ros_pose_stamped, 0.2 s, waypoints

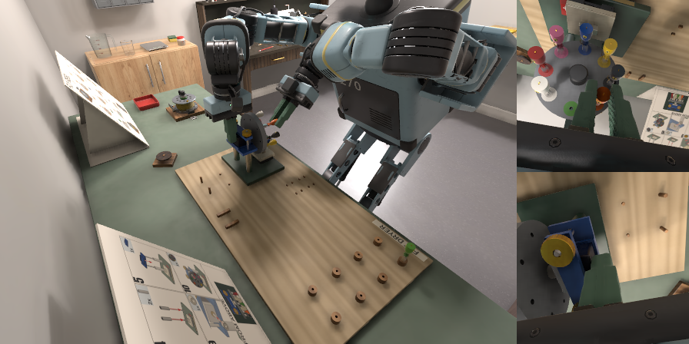R 587 -37 135, 1 0 -100, 100 1 1, 0. L 457 -6 155, 71 1 -71, -1 100 0, 14. Base. Camera 856 522 522, -41 -65 -64, -83 55 -3
right_pose: {position: {x: 0.5869, y: -0.0373, z: 0.1349}, orientation: {x: 0.703, y: 0.711, z: 0.002, w: 0.001}}
right_gripper: {position: 0.0000}
left_pose: {position: {x: 0.4574, y: -0.0062, z: 0.1550}, orientation: {x: -0.003, y: 0.924, z: 0.003, w: 0.382}}
left_gripper: {position: 0.0145}
base: {forward: 0.0000, left: 0.0000, turn_left: 0.000}

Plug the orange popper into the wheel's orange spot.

right_pose: {position: {x: 0.5857, y: -0.0374, z: 0.1350}, orientation: {x: 0.703, y: 0.711, z: 0.002, w: 0.001}}
left_pose: {position: {x: 0.4633, y: -0.0057, z: 0.1550}, orientation: {x: -0.003, y: 0.924, z: 0.003, w: 0.382}}
left_gripper: {position: 0.0005}
base: {forward: 0.0001, left: 0.0000, turn_left: 0.000}
